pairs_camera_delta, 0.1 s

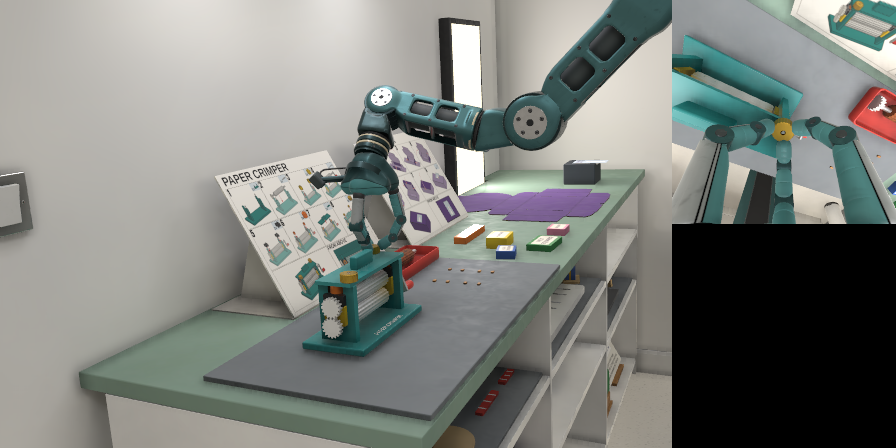R 67 35 1255, 8 98 19, 54 -20 82, 20, tips 0 -21 151, 17 10 151, -12 7 148. Base. Camera 1277, -7 -98 -19

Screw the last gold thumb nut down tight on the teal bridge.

position x=-3 y=+1 z=+1 rotation rx=+0.2 ry=+2.8 rz=+0.6 grip=-15 thumb thumb_x=+0 thumb_y=+27 thumb_z=-15 index index_x=-32 index_y=-19 index_z=-25 middle middle_x=+25 middle_y=-14 middle_z=-18 | base forward=+0 left=+0 turn_left=+0.0
